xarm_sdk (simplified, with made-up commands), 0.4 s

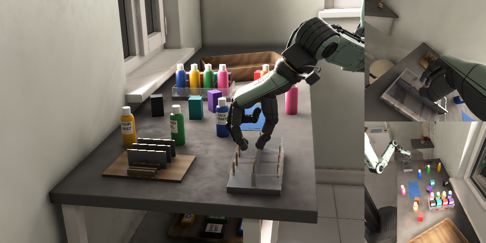R 424 362 90, 5 -1 -100, 100 -1 5, 15, tips 19 39 148, 31 73 150, 8 73 150, -13 48 79. Base. Camera 393 1310 482, 18 -92 -34, -98 -17 -6
arm.set_servo_cartesian([423.9, 362.3, 90.3, 177.0, 0.3, 89.4])
arm.set_gripper_position(112)
arm.move_thumb(19.5, 38.9, 148.3)
arm.move_index(31.0, 73.3, 150.2)
arm.move_middle(8.4, 73.2, 149.7)
arm.move_ring(-13.3, 48.5, 79.4)
base.move(0.0, 0.0, 0.0)

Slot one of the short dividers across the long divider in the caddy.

arm.set_servo_cartesian([499.7, 355.3, 96.6, 177.8, 1.9, 110.7])
arm.set_gripper_position(111)
arm.move_thumb(19.5, 38.2, 148.4)
arm.move_index(31.0, 73.4, 150.2)
arm.move_middle(8.3, 73.0, 149.7)
arm.move_ring(-13.4, 48.5, 79.4)
